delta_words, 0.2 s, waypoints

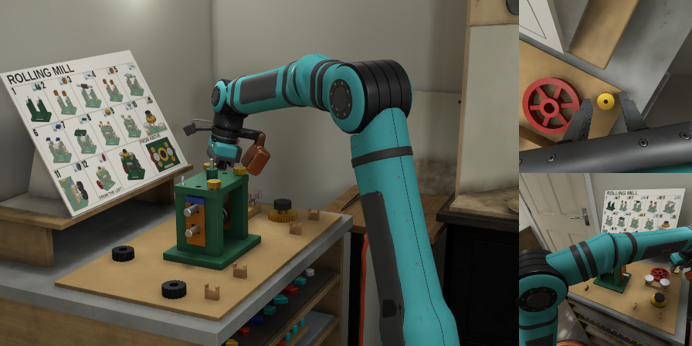R -112 539 1805, -22 97 -5, -23 0 97, 40. Camera 576, 0 27 96, 100 0 0

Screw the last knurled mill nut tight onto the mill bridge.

R right 1 down 11
